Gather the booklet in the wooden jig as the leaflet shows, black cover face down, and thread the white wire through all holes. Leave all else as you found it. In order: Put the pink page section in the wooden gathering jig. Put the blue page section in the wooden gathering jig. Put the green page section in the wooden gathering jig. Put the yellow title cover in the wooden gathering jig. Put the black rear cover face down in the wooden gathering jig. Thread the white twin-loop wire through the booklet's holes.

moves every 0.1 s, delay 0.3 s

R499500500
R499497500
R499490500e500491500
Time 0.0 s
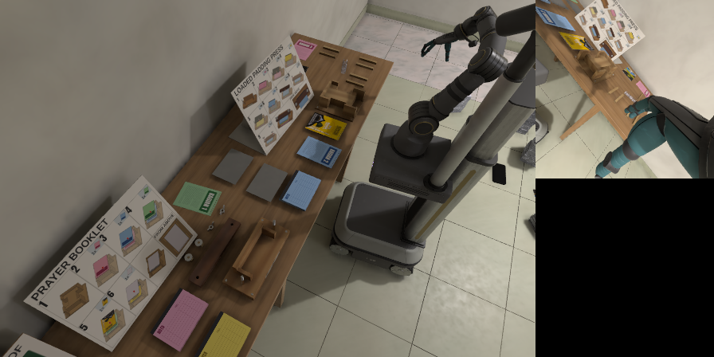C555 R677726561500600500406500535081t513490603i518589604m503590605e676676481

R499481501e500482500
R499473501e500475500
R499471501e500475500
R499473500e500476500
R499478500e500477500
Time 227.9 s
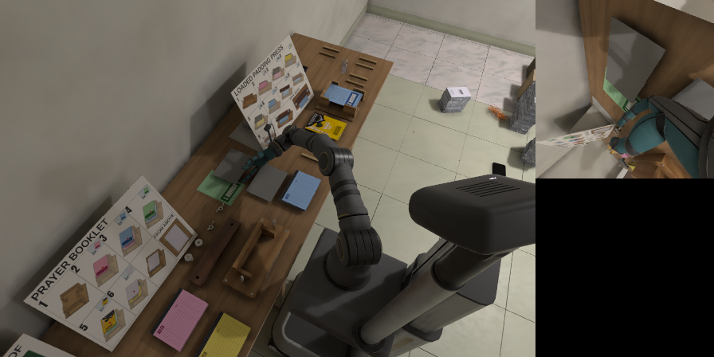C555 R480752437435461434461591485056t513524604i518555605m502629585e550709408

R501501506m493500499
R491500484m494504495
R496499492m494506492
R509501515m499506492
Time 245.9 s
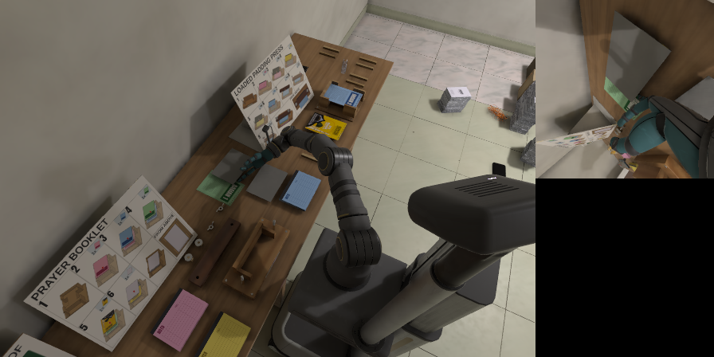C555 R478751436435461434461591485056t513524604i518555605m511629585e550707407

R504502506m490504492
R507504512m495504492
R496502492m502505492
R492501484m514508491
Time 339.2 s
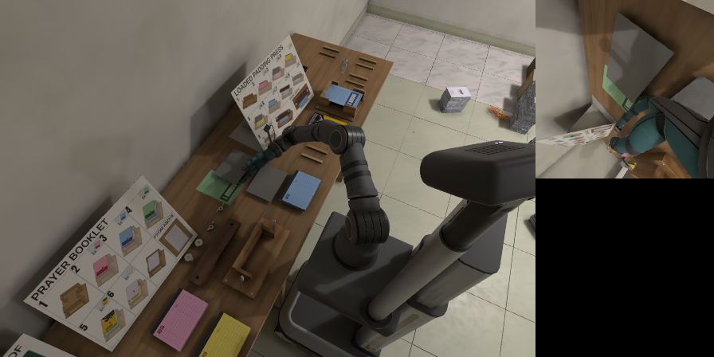C555 R480751435435461434461591485057t513523604i518555606m509630583e559697420

Rm499497504
R500500501m509500501
Rm511503498
R498500497
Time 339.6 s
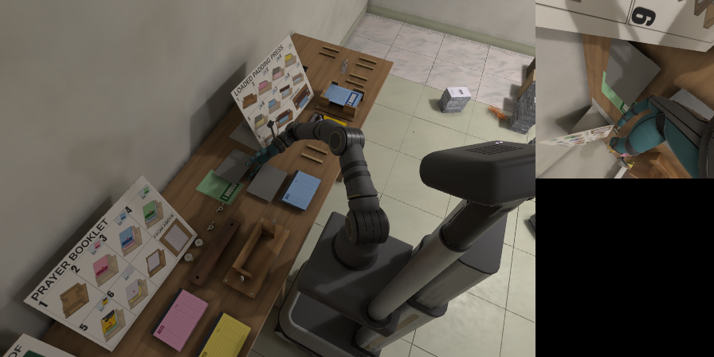C555 R483752441436461434461591484055t513523604i518555606m494627587e559700421

R489500481e502491497
R482499468m501501498
R493499488m501502497
R508500514m500502497
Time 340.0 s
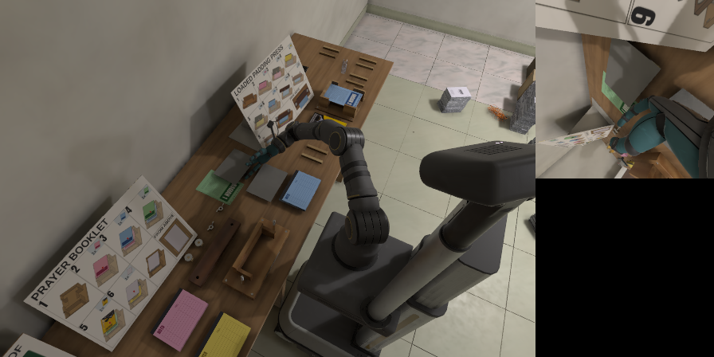C555 R483752441436461434462591484056t513523604i518555606m503628587e559700421

R501502505m496501499
R491501484m496501499
R496500492m496502498
R508500514
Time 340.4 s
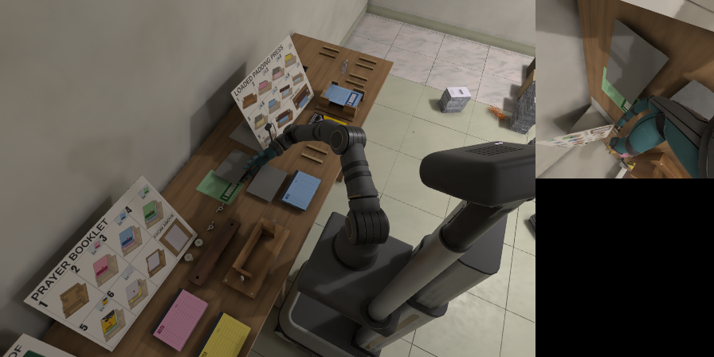C555 R482752439435462434462591485056t513523604i518555606m505628586e560698420

R501501504m493501499
R491500484m497503497
R496500492m500504496
R507501514m504503496
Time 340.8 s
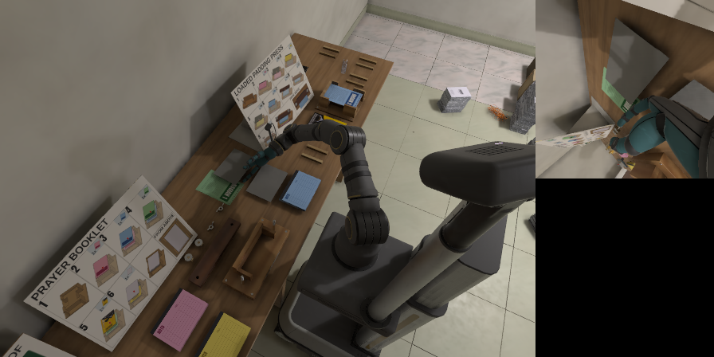C555 R482752438435462434462591485056t513523604i518555606m501628587e560698420

R500502504m503504495
R491501484m505505493
R496500492m504505492
R508501516m500505492
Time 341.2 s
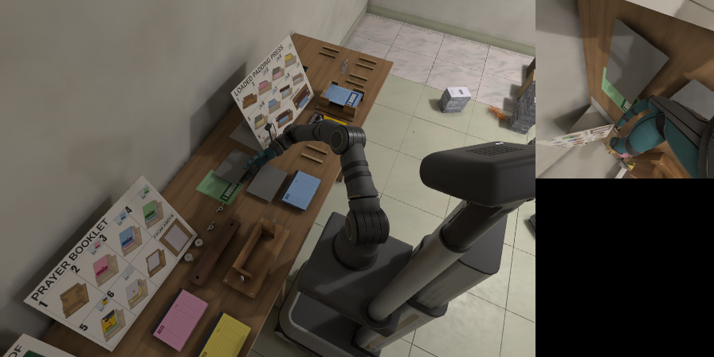C555 R481752438435462434462591485056t513523604i518555606m503628586e560698420

R501502506m493503495
R491501485m490503496
R496501492m488503497
R508501515m489498502
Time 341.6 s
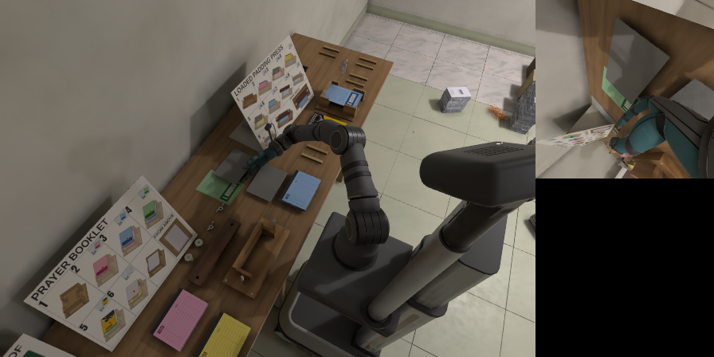C555 R481751438436461434462591484057t513523604i518555606m507629584e560698420

R501502504m488496504
R492501484m496499501
R496500492m506502500
R507501513m512502499
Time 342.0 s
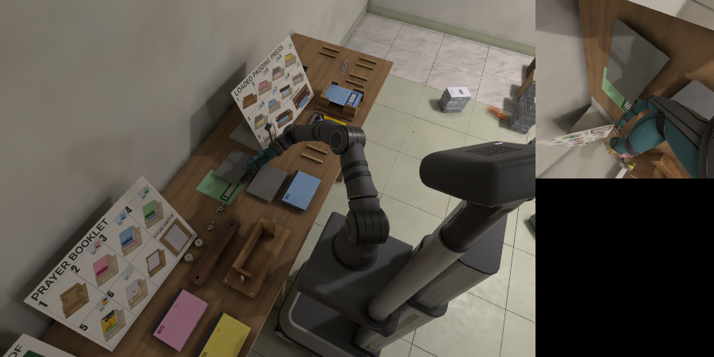C555 R481752438435462434462591485056t513523604i518555606m496627587e559698420

R499501504m515501498
R491500484m515505492
R496499492m512505492
R509500516m498505493
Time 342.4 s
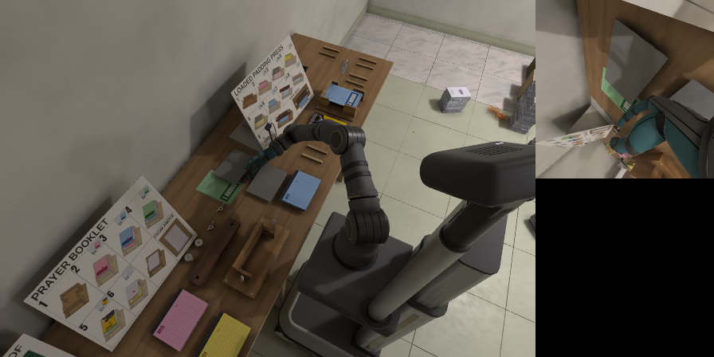C555 R481752437435462434462591485056t513523604i518555606m500628588e559697420

R502501507m485506492
R491501485m485505492
R496501492m485503493
R509502516m485502495
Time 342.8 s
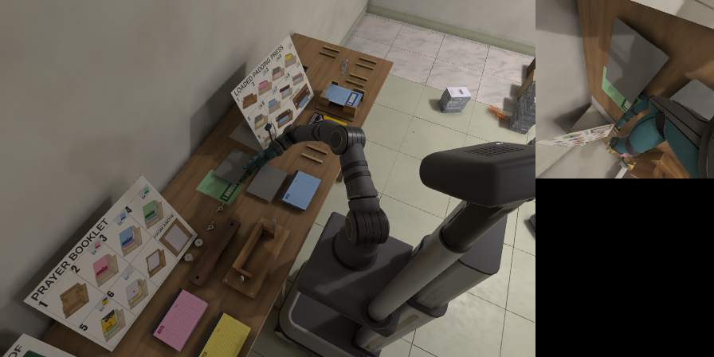C555 R482752438436461434462591484057t513523604i518555606m513629585e559698420

R502502505m485500500
R492501484m492495506
R496501492m503495508
R507501513m514495508
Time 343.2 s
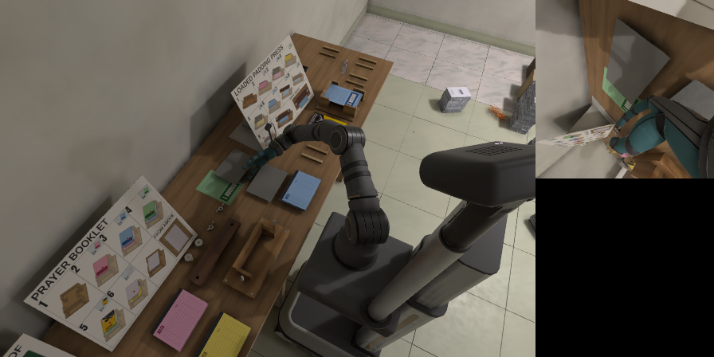C555 R481751438436461434461591484056t513523604i518555606m496628584e559698420

R499501503m515495506
R491500483m512501498e502496499
R496499492m501505494
R509500517m496507493
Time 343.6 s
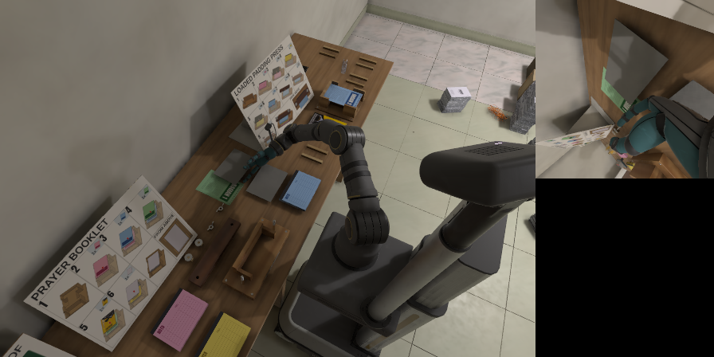C555 R482752439435462434462591485054t513523604i518555606m502624592e559697420

R505500509m495507493
R491500484m497505494
R495499491m498502497
R508500515m497503495
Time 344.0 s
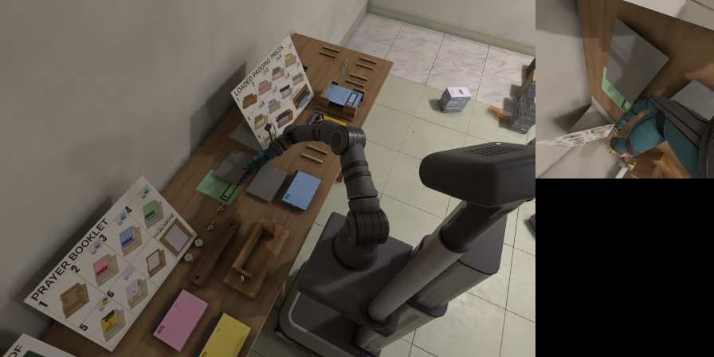C555 R482752439435461434462591484055t513523604i518555606m506627589e560698420

R501502505m493502496
R491501483m494502496
R496500491
R510500517m498503497
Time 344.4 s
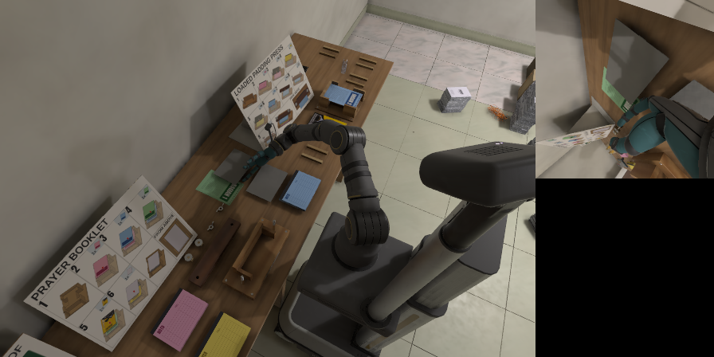C555 R482752439435462434462591484056t513523604i518555606m503628586e560698420

R512502524m497499503
R509501516m502496506
Rm506497504
Rm506500500
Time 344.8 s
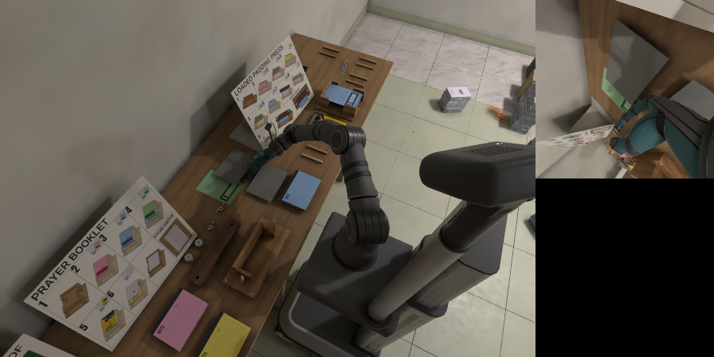C555 R482751439435462434462591485056t513523604i518555606m500628585e560698420

Rm502503497
Rm499503497
hold
R494500490m498502497
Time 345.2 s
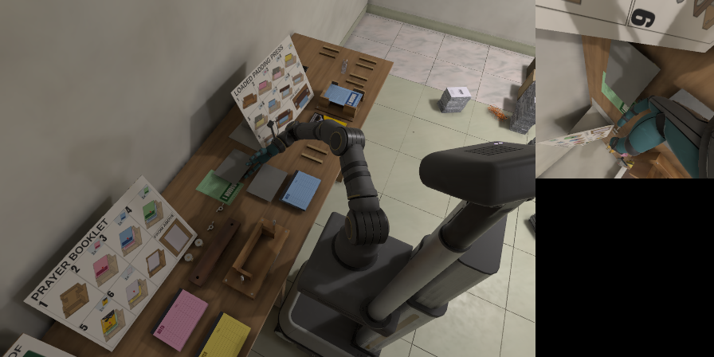C555 R483752441436461434462591484055t513523604i518555606m505626589e560700421

R483500471m497505492
R486500475m496505492
R503500505
R506502512m495506492
R495501492m495505492
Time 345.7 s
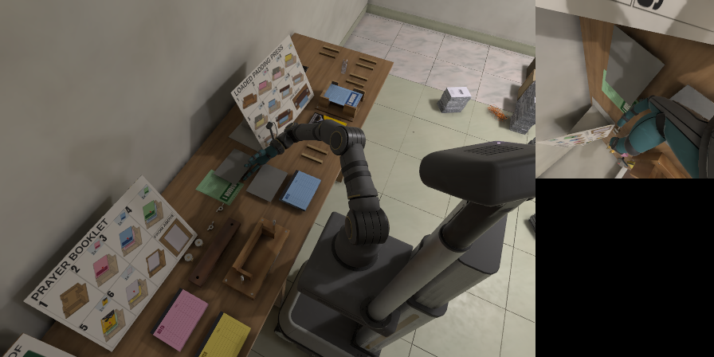C555 R481752438436461434461591484056t513523604i518555606m504628587e560698420

R492501484m499505492
R504501507m501505492
R506503513m501506492
R495502493m501506492
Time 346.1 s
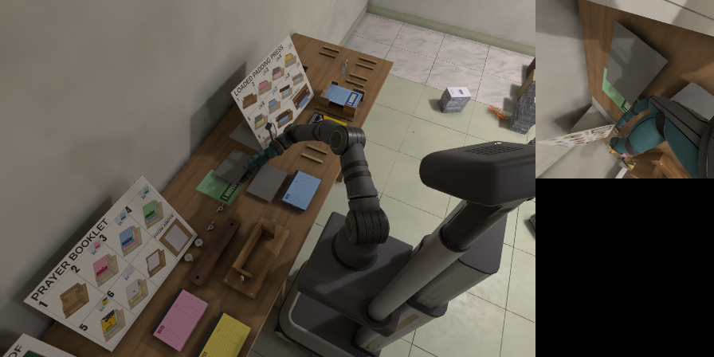C555 R481751437436461434461591484056t513523604i518555606m501629586e560698420

R492501485m502505492
R503501506m501505492
R506502513m498505492
R495502493m495504494
